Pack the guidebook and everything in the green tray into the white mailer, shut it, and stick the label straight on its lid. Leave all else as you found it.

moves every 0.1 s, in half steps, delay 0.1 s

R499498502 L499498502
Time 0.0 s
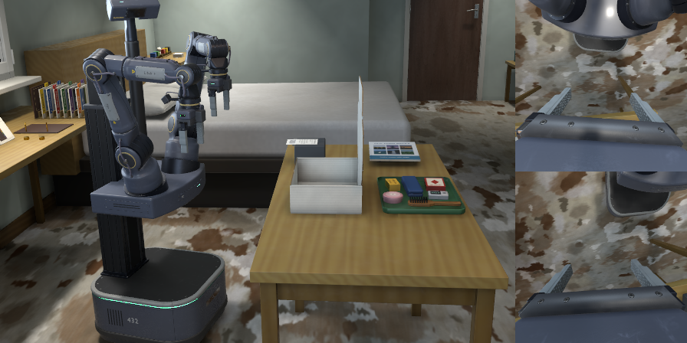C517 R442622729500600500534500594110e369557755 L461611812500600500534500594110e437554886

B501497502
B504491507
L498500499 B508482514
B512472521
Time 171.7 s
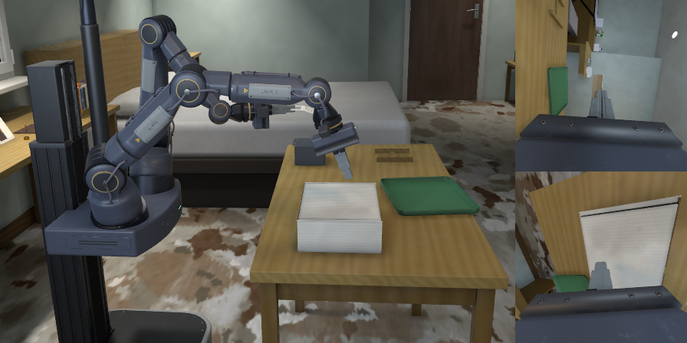C517 R553618624534594495407534513000e455556633 L525592719599501514501400500000e421531728

L512532391499502502500
L513534395500502504500
L514538392
L513536394
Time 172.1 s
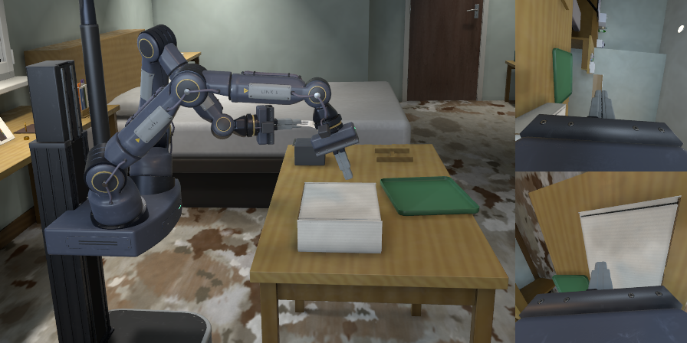C517 R552618624534594495407534513000e455556633 L528599699599503514503400500000e423536712

L513538394501502503500
L513536395500502504500
L513536394
L514538392499500502500
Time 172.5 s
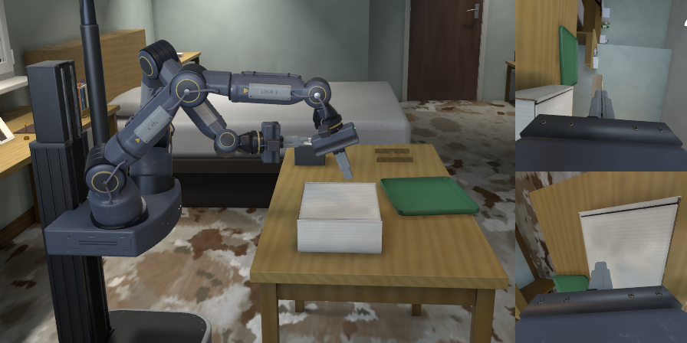C517 R552618624534594495407534513000e455556633 L531607676599505513505400499000e425546696

L515538394501500503500
L514536396500502504500
L515536394
L514536398499502502500
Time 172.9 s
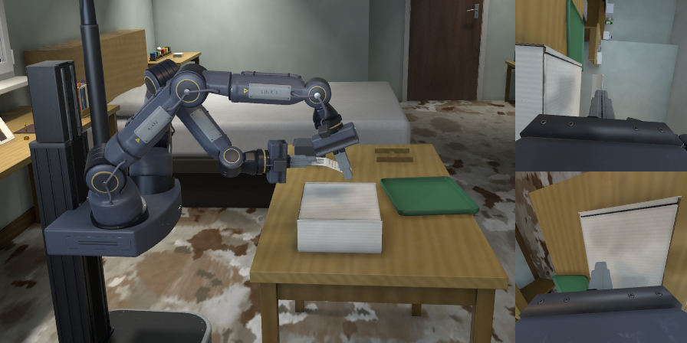C517 R552618624534594495407534513000e455556633 L535617650599507513507400499000e432563682

L511528416499502502500
L507520438499502502500
L503508469
hold
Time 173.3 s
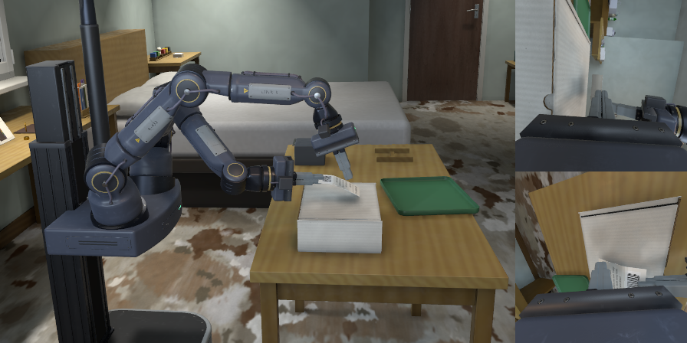C517 R553618624534594495407534513000e455556633 L537622636599509513509400499000e436573677

hold
hold
hold
hold
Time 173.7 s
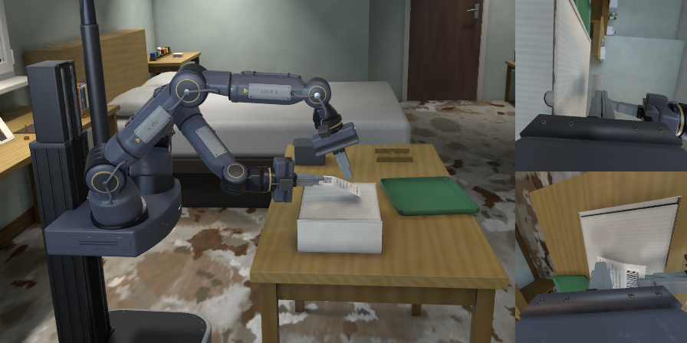C517 R552618624534594495407534513000e455556633 L537622636599508512509400499000e436573677

L499496504
hold
hold
L499498504
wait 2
R498510510 L499512502
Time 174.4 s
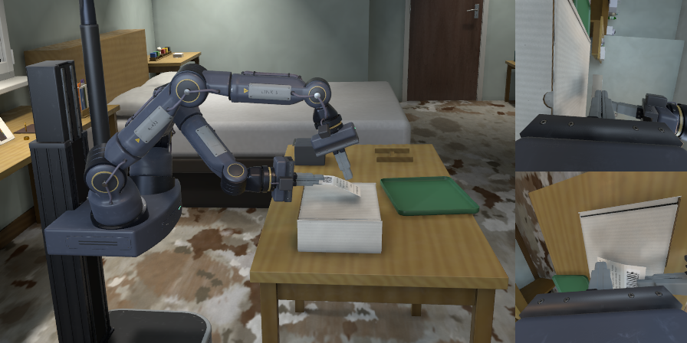C517 R552618624534594495407534513000e455556633 L537622636599508512509400499000e436572677

R500526522 L499530502
R502542533 L499540502
R504550540e512510524 L497538503
R503548537e512510524 L497526503
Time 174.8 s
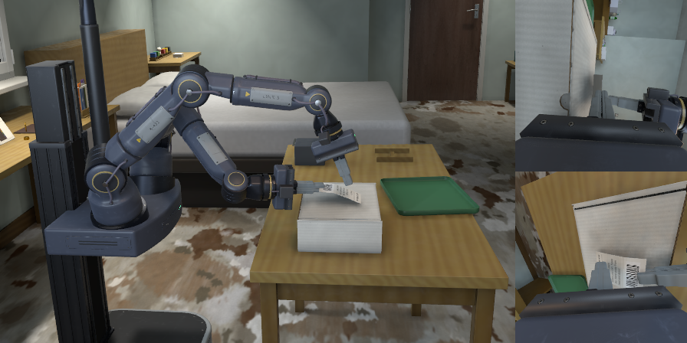C517 R553624628534594495407534513000e455556635 L537628636599508512509400499000e437576676

R501538530
R502534518
R499544508
R499540504
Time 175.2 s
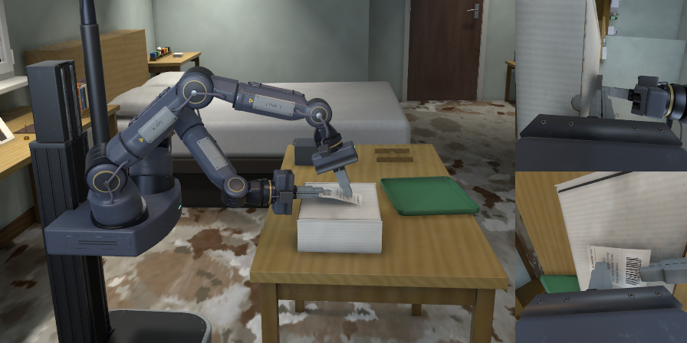C517 R554635633534594495407534513000e458559639 L537631636599508512509400499000e437578675

R497526501
R497524501
R497524501499498502500
hold
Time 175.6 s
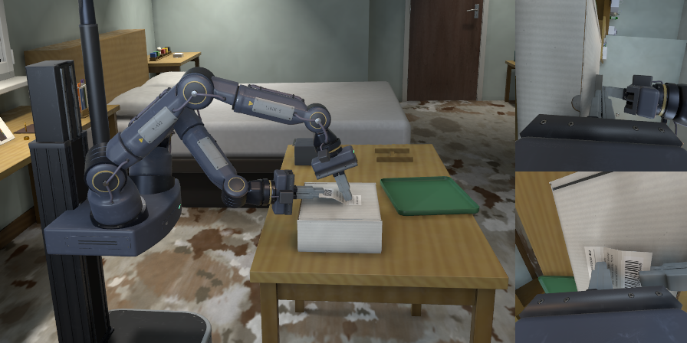C517 R554635633535594495407535513000e458559639 L537631636599509512509400499000e438578675

hold
L499496502500500500513
hold
hold
hold
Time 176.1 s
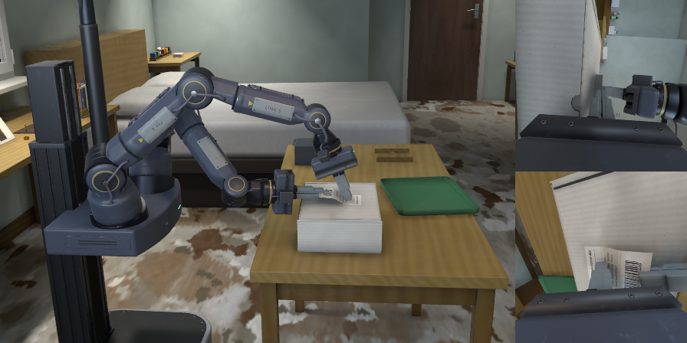C517 R554635633535593495407536513000e458559639 L537631636599509512509400499000e438578675

L499500502
hold
hold
Le507500503
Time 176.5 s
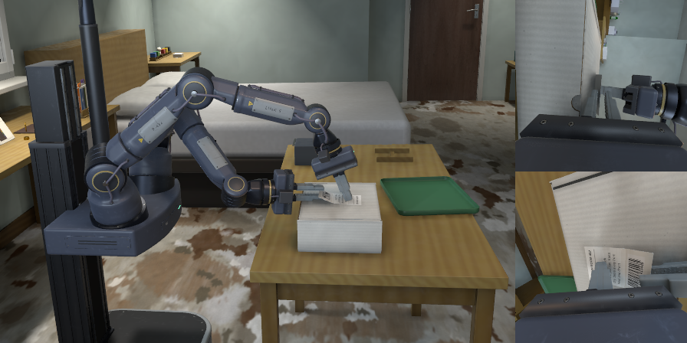C517 R554636633535593495407536513000e458559639 L537631636599509512509400499013e438578675

Le518498509
L497498501e523494513
L483496500e506490507
L465494497e485486501
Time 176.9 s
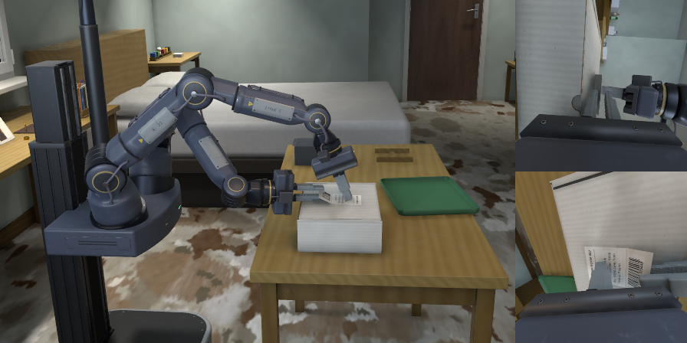C517 R554636633535593495407536513000e458559639 L537631636599509512509400499013e440577677

L449494493
L448494495
L450494496
L458496497
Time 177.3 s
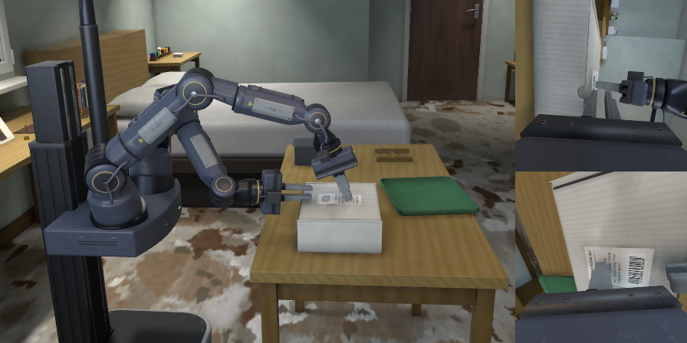C517 R554636633535593495407536513000e458559639 L527630635599509512509400499013e435573676

L475498499
L489498500
hold
hold
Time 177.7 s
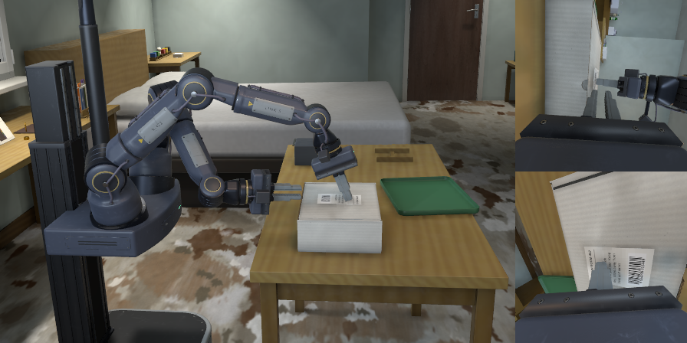C517 R554636633535593495407536513000e458559639 L522629634599509512509400499013e433572676

hold
hold
hold
L502500501
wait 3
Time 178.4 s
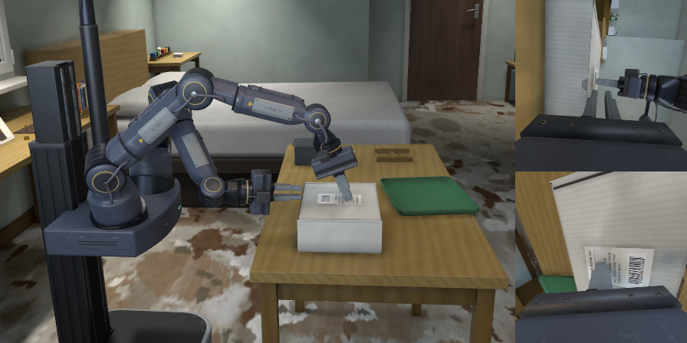C517 R554636633535593495407536513000e458559639 L523629634599509512509400499013e433572676

R497500501 L495490524
R500480500 L491478546
R513480499 L486464565
R527490497 L484460575
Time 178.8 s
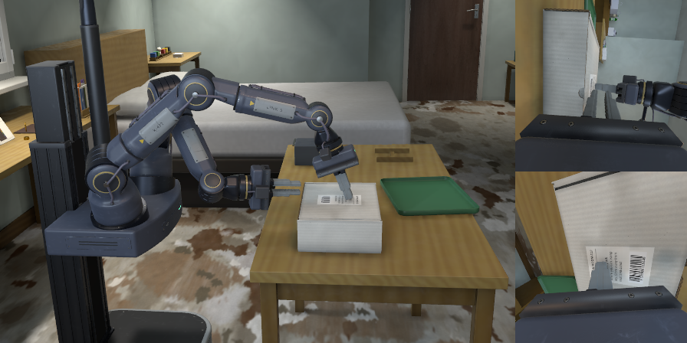C517 R555634633534594495407534513000e458559639 L522627640599509512509400499013e432568678

R522510500 L484460580
R508518501 L486462574
R499518502 L486466565
R497514501 L489476550
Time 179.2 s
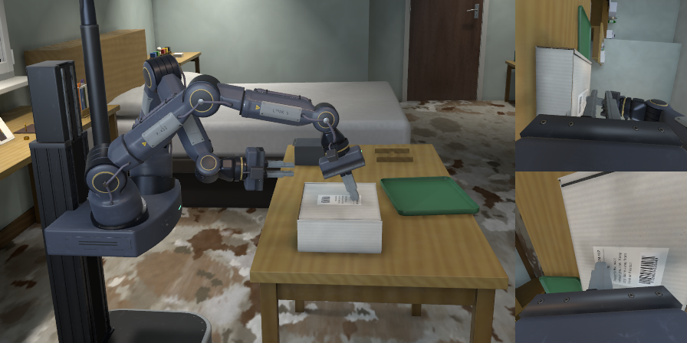C517 R558635633534594495407535512000e461563639 L519618656599509512509400499013e428555687

R497516501 L497488525
L499496508
hold
hold
hold
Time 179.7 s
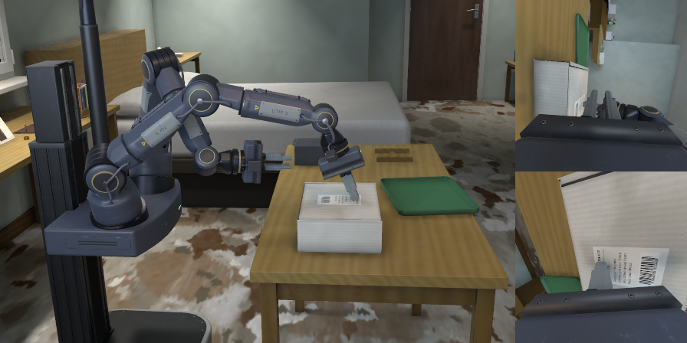C517 R558636633535594495407535512000e461563639 L518616661599509512509400499013e427551692

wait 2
R497512501
R497496501
R491480501
R461480506
R434492511
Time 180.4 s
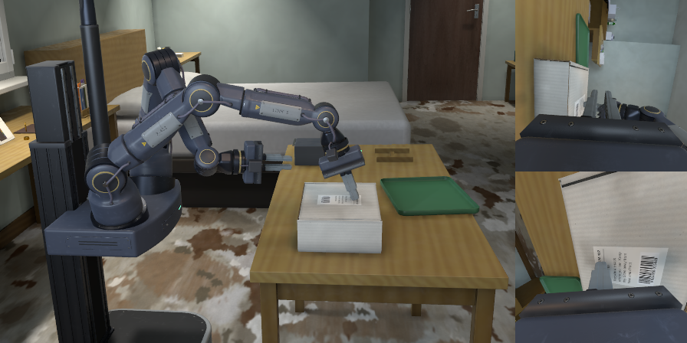C517 R557634633534594495407534513000e459560638 L518617660599509512509400499013e427551692

R447508510
R479518505
R497520503
R499516502
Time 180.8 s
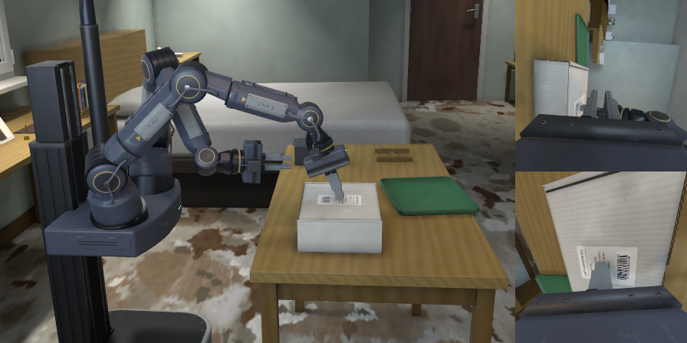C517 R549635634534594495407535512000e454555638 L518616660599509512509400499013e427551692

hold
hold
hold
hold
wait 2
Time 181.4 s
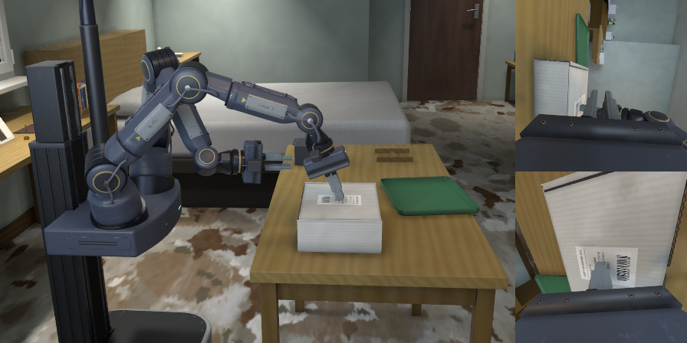C517 R549636634535594495407535512000e454555638 L518616660599509512509400499013e427551691

hold
R499512502
R499496502
R493480502
R463480507
R434490511e453452505
R445508509
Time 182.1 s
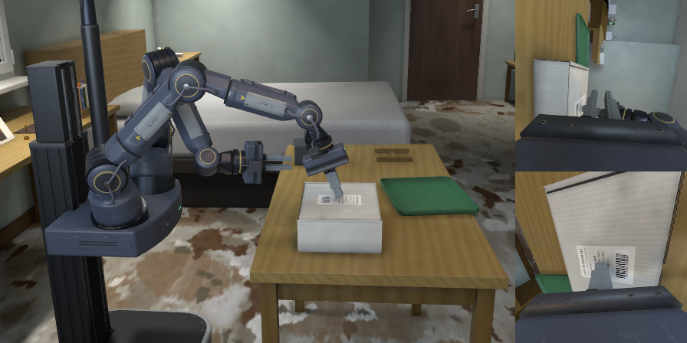C517 R546633635534594495407534513000e452552638 L518617660599509512509400499013e427551692

R479520505
R497522501
R500516500
R500516500
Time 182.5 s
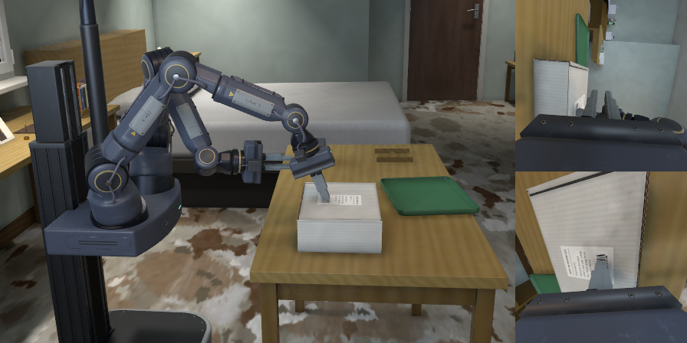C517 R539635636535594495407535512000e447548639 L518616660599509512509400499013e427551691

hold
hold
hold
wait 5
R499484502499500502540 L500488522500500500540
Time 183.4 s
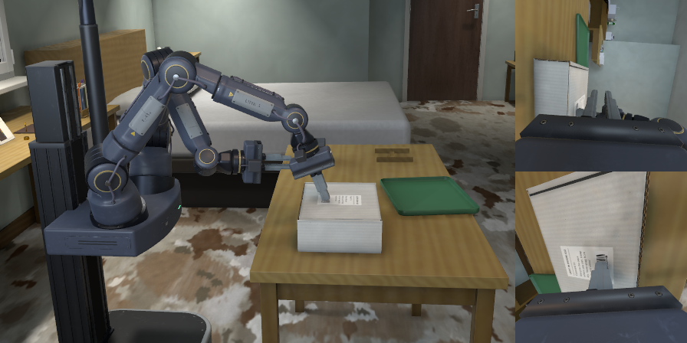C517 R539636636535594495407535513000e448548638 L518616661599509512509400499013e428551691

R498452499499500502540 L500474545500500500540
R491418490501500498540 L497462563498500499540
R480408475501500498540 L495458569498500499540e486460548
R464428448500500500540 L498464561500500500540
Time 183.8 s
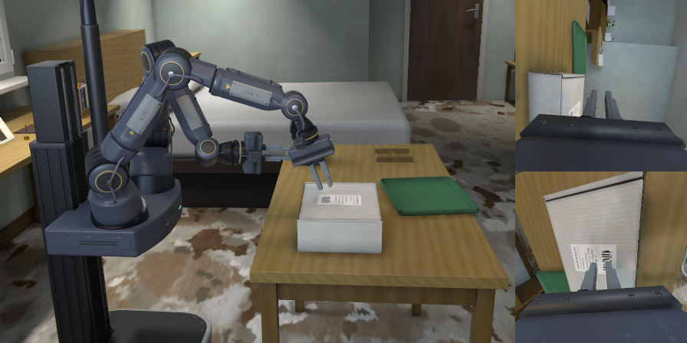C517 R538625634534594496407535513023e444546637 L518611670599509512509400499021e427546697

R450454423499502502530 L500474549500498500531
R444470412 L500486528
R444472412500500500500
R444472412
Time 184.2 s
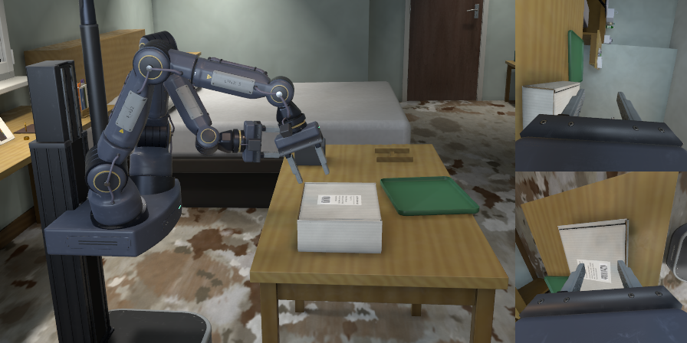C517 R528615618534594495407534513060e434540630 L518606678599509513509400499059e425540705

R444472416
R452476430
R464482448
R481490471
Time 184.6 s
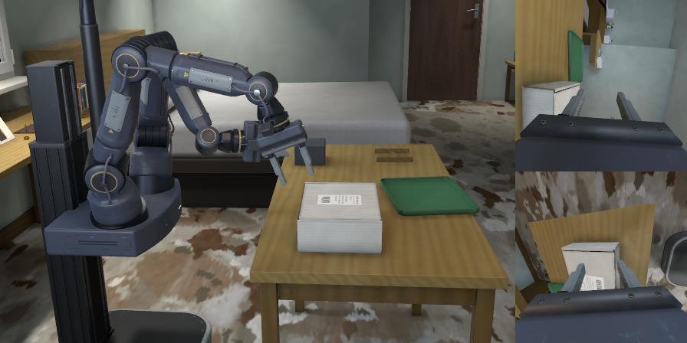C517 R517609600534594496407534513060e423537621 L518606678599509513509400499059e425540705

R493496491
hold
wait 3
R500498506 L497498503
hold
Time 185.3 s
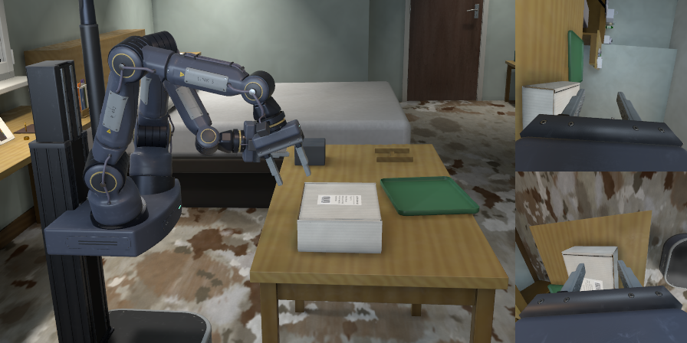C517 R516609598534594495407534513060e422537621 L518606678599509513509400499059e425540705

hold
hold
hold
hold
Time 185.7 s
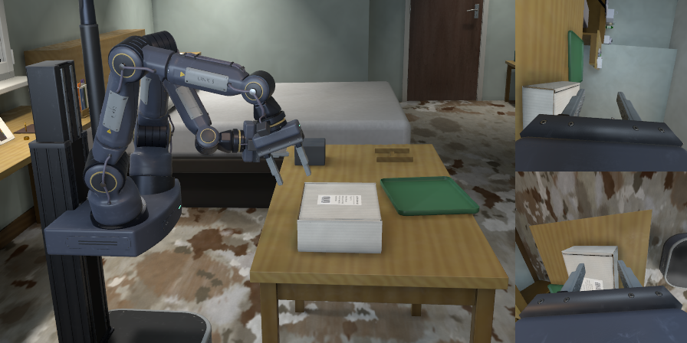C517 R517609599534594495407534513060e422537621 L517606678599509513509400499059e424540705

hold
hold
hold
hold
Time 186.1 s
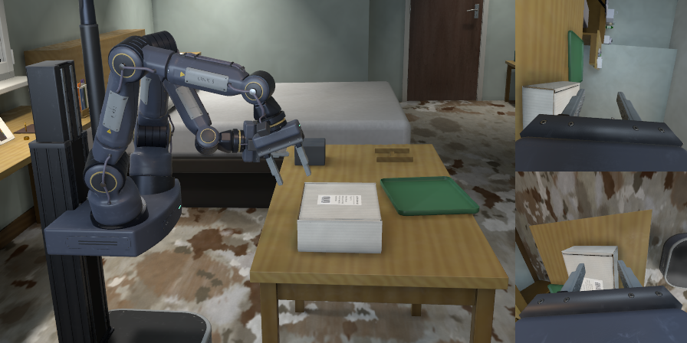C517 R517609599534594495407534513060e422537621 L517606678599509513509400499059e424540705

hold
hold
hold
hold
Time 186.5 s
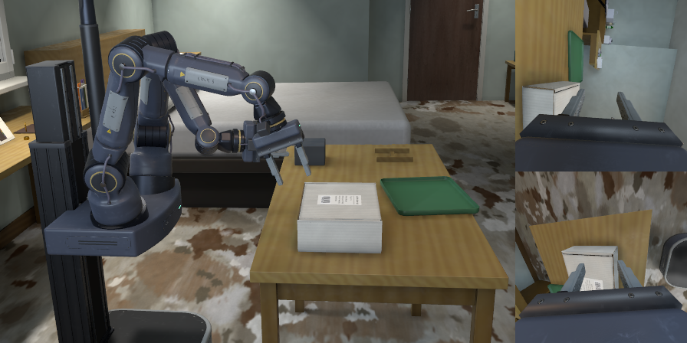C517 R517609599534594495407534513060e422537621 L517606678599509513509400499059e424540705

done
